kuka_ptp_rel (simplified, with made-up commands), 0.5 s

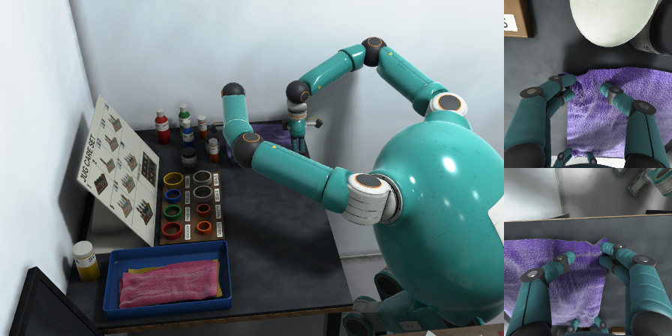R joints 131 51 -91 102 -78 79 121, 499 -49 19, 0 0 -100, -71 70 0, 34, tips 0 -26 146, 12 25 147, -12 25 147. L joints 123 39 -80 59 -84 90 1, 646 79 18, -1 1 -100, 70 -71 -2, 34, tips 0 26 145, 12 -25 147, -12 -25 147. Torso joints 304. Base. Camera -345 1166 1110, 51 -60 -61, -77 -63 -3

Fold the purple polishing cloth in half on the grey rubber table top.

R: PTP_REL {A1 -0.36, A2 0.57, A3 0.03, A4 -0.73, A5 0.11, A6 0.12, A7 -1.38}
R: GRIP(11.8)
R: SET_thumb({thumb_x 0.0, thumb_y 5.7, thumb_z 0.2})
R: SET_index({index_x 0.0, index_y 2.1, index_z 0.1})
R: SET_middle({middle_x 0.0, middle_y -5.0, middle_z 0.1})
L: PTP_REL {A1 0.41, A2 -2.17, A3 -0.17, A4 -3.63, A5 -0.09, A6 0.44, A7 -1.43}
L: GRIP(11.4)
L: SET_thumb({thumb_x 0.0, thumb_y -5.2, thumb_z 0.2})
L: SET_index({index_x 0.0, index_y 4.6, index_z 0.5})
L: SET_middle({middle_x 0.0, middle_y -2.1, middle_z -0.3})
